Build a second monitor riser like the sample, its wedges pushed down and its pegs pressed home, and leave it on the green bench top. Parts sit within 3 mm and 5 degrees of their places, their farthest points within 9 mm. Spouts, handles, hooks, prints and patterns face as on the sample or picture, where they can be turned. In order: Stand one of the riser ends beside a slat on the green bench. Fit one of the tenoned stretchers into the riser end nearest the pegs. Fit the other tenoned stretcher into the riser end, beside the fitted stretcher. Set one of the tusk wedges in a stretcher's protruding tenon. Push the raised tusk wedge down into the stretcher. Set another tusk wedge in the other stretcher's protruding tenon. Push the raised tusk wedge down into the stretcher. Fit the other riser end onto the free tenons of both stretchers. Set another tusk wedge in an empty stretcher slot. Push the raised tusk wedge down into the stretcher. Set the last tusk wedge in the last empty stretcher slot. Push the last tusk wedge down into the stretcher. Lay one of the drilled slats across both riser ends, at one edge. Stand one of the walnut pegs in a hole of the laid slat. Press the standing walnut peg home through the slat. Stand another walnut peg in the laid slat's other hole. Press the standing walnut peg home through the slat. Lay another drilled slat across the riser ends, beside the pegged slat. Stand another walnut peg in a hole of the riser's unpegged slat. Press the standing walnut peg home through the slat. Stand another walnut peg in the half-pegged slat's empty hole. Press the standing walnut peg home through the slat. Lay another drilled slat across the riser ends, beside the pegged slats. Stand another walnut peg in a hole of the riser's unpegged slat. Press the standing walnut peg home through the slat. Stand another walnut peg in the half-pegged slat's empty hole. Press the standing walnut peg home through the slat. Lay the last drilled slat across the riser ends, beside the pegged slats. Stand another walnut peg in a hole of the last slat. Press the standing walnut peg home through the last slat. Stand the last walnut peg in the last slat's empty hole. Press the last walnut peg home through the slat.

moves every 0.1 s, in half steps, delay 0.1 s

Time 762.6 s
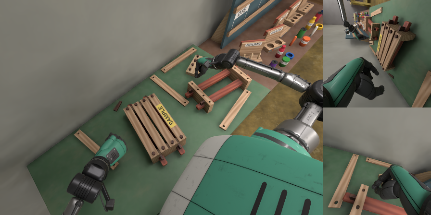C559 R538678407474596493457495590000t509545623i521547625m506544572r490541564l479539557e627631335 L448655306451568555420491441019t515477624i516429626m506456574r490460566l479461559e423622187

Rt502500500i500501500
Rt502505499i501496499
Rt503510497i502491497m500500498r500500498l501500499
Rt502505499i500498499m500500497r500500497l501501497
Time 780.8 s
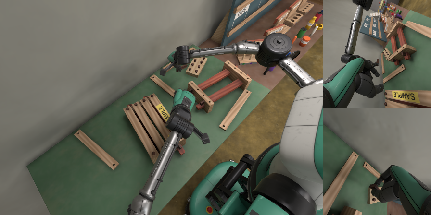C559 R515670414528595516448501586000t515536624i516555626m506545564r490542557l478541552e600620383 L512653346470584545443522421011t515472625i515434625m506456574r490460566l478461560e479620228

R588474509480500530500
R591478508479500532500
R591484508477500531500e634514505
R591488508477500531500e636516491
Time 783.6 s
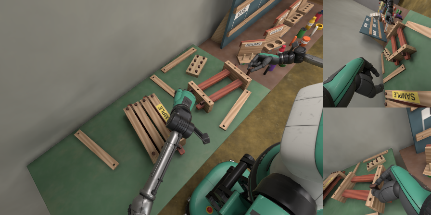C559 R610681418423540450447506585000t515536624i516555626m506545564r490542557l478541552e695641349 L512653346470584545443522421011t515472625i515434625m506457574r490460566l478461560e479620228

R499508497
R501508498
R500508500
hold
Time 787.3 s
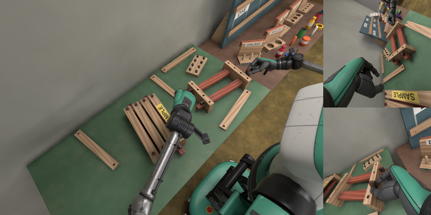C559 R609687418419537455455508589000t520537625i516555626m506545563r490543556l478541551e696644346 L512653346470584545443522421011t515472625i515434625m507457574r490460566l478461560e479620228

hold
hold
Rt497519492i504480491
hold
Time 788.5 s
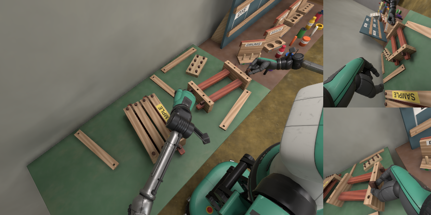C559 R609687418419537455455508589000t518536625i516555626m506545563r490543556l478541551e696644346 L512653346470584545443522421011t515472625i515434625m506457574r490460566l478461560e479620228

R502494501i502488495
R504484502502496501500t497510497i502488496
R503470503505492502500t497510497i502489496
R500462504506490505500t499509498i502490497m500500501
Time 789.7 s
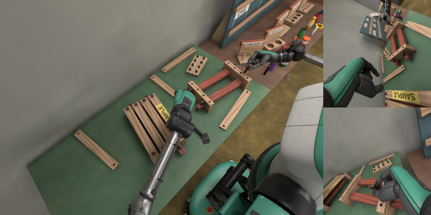C559 R603674415423538449445500583000t513535625i516555626m506545564r490543557l479541552e695643348 L512653346470584545443522421011t515472625i515434625m506457574r490460566l478461560e479620228

R465502476502500496500
R480510487503500497500
R495522496502500496500
R500528500502500496500
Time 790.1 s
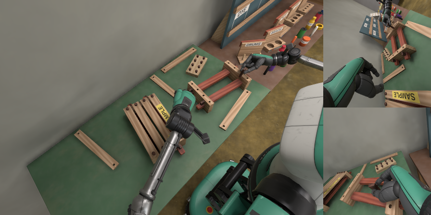C559 R597676410424541450444500583000t514535625i516555626m506545565r490542558l479541552e696642348 L512653346470584545443522421011t515472625i515434625m506457574r490460566l478461560e479620228

R502526501503500497500
R502516501
hold
hold
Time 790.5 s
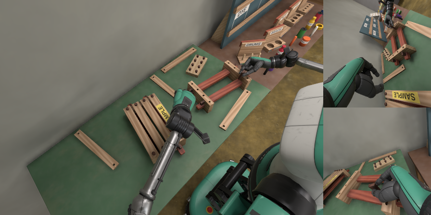C559 R597680411425543450444500583000t514535625i516555626m506545565r490542558l479541552e695642348 L512653346470584545443522421011t515472625i515434625m506457574r490460566l478461560e479620228

hold
R501498498504508486500
R503498499509514475500
R503496497513516471500
R501494498516516470500
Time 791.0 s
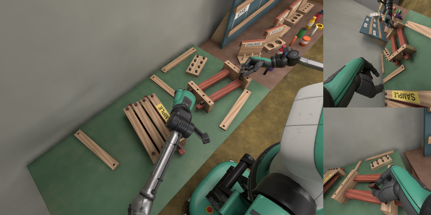C559 R597681411426549454448502585000t514535625i516555626m506545565r490542558l479541552e696639347 L512653346470584545443522421011t515472625i515434625m507457574r490460566l478461560e479620228

R499494497518512469500
R497494497518508469500e499456502
R496496498518504469500
R496496498520502470500
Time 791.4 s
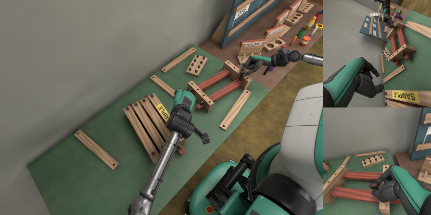C559 R598681411438572470458502591000t514535625i516555626m506545565r490542558l479541552e698629345 L512653346470584545443522421011t515472625i515434625m506457574r490460566l478461560e479620228

R495496496521500468500
R494496495521500468500
R495498496523500469500
R495498498523500469500
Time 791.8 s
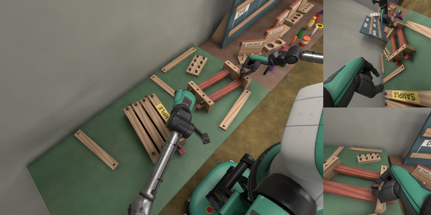C559 R597680410457589482459498591000t514535625i516555626m506545565r490542558l479541552e696623348 L512653346470584545443522421011t515472625i515434625m506457574r490460566l478461560e479620228

R495496498520500470500t503509498i501492498e488508523
R496494498519500473500
R496482498511500485500
R499470497
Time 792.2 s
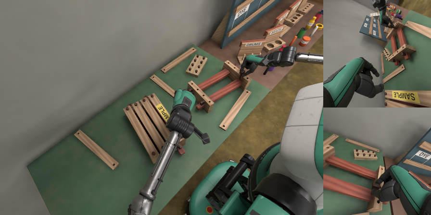C559 R597680410478597497458493590000t516536625i516556627m506545565r490542558l479541552e694623352 L512653346470584545443522421011t515472625i515434625m507457574r490460566l478461560e479620228

R497464497497498501500
R500466500497498503500
R515478511496500505500
R530492520497500507500t500509497
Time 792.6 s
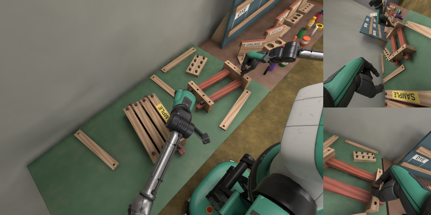C559 R597674410479598497457493590000t516535625i516555626m506545565r490542558l479541552e694623351 L512653346470584545443522421011t515472625i515434625m506457574r490460566l478461560e479620228

R542500528497500507500
R548502530495500506500e511504476
R544500529495500506500
R537502525497502507500
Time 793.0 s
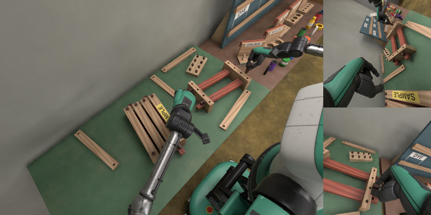C559 R605672415474596494458494590000t516535625i516555626m506545565r490542558l479541552e697622346 L512653346470584545443522421011t515472625i515434625m506457574r490460566l478461560e479620228

R520518513
R504534502
R495542496
R494538495
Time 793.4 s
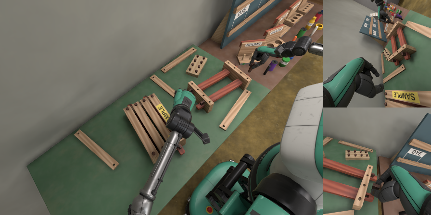C559 R609676419471595493459494591000t516535625i516555626m506545565r490542558l479541552e698622344 L512653346470584545443522421011t515472625i515434625m506457574r490460566l478461560e479620228

R497522497
R499508497
R501500498500498500500
hold
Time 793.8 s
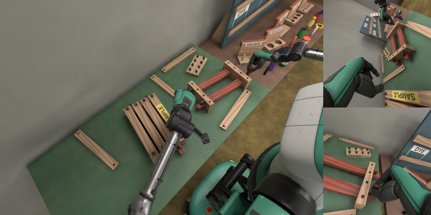C559 R609682418471595493459494591000t516535625i516555626m506545565r490542558l479541552e697622345 L512653346470584545443522421011t515472625i515434625m506457574r490460566l478461560e479620228

hold
R499504502496496505500t500512497i502490497
R499508502491492509500t500515495i502487495r500501499
R499510502491490511500i503486495m500500499l500500499
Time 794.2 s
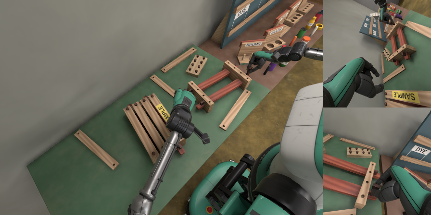C559 R609682418470595491457495590000t515535625i516555626m506545565r490542558l479541552e697622345 L512653346470584545443522421011t515472625i515434625m507457574r490460566l478461560e479620228

R499508502492490512500t501515495m500500498r500501498
hold
R500500500
hold
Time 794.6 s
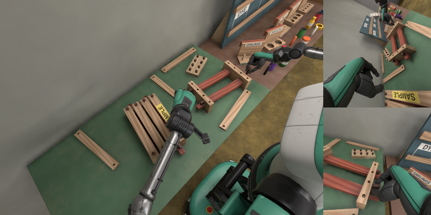C559 R608684418464592484451496587000t514537624i518555627m506545563r490543556l478541551e697624346 L512653346470584545443522421011t515472625i515434625m507457574r490460566l478461560e479620228

Rt503514495i500485494l500501500
R500500500500502500500
R499502497498510499500
R500502496496520498500
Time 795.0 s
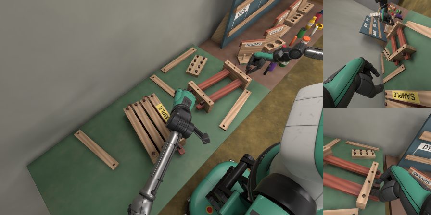C559 R608684418464592484452496587000t514536624i516555626m506545563r490543556l478542551e697624346 L512653346470584545443522421011t515472625i515434625m506457574r490460566l478461560e479620228

R500502496497526497500
R500502496497526497500
R501500498497516497500
R500498500
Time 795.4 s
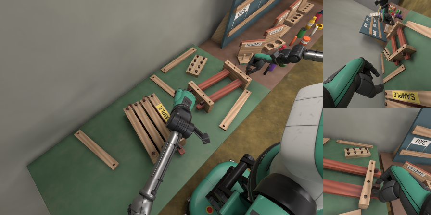C559 R608685417463592488468499595000t515536624i516555626m506545563r490543556l478542551e697621346 L512653346470584545443522421011t515472625i515434625m506457574r490460566l478461560e479620228

hold
hold
R500500500503494503500
R500500500505488504500
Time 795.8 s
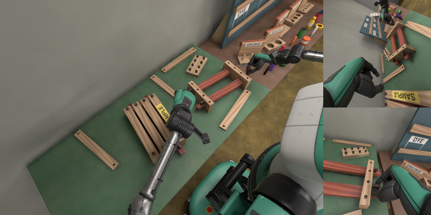C559 R608684417464592488470500595000t515536624i516555626m506545563r490543556l478542551e697621346 L512653346470584545443522421011t515472625i515434625m506457574r490460566l478461560e479620228

R502498501505486504500
R502498501505486504500
R500500500503492503500
R500504500
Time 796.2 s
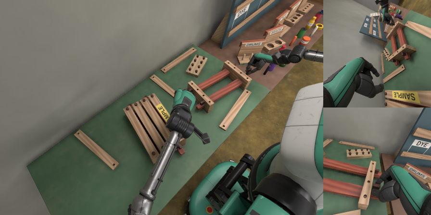C559 R608684417462592488462496592000t515536624i516555626m506545563r490543556l478542551e697621345 L512653346470584545443522421011t515472625i515434625m506457574r490460566l478461560e479620228

R500504500
R501504498
hold
R500504500
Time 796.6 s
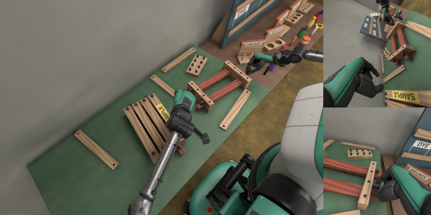C559 R608685417461591488460495591000t515536624i516555626m506545563r490543556l478542551e697621345 L512653346470584545443522421011t515472625i515434625m506457574r490460566l478461560e479620228

hold
hold
R501504498500494500500
R501504498500488500500
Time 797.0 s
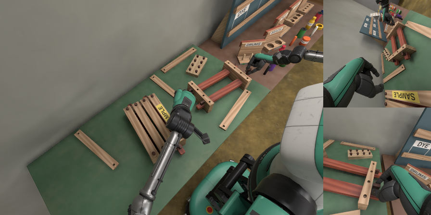C559 R608685417461591488460495591000t515536624i516555626m506545563r490543556l478542551e697621345 L512653346470584545443522421011t515472625i515434625m507457574r490460566l478461560e479620228

R500504500
R500506500
R500508500
R501510498
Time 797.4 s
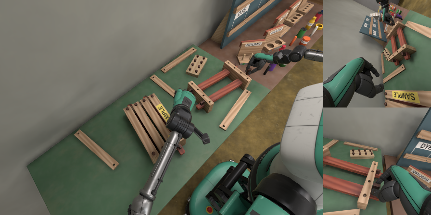C559 R608685417461591486455494589000t515536624i516555626m506545563r490543556l478542551e697622345 L512653346470584545443522421011t515472625i515434625m506457574r490460566l478461560e479620228

hold
hold
hold
Rt503521492i504478491m500500501l500499500
Rt504530487i506470485
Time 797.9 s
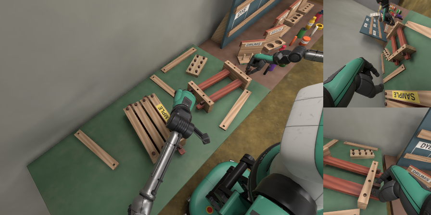C559 R608685417461591486455494589000t515536624i516555626m506545563r490543556l478542551e697622345 L512653346470584545443522421011t515472625i515434625m506457574r490460566l478461560e479620228

Rt504530486i506469484
R500506500m500500499l501500500
hold
hold
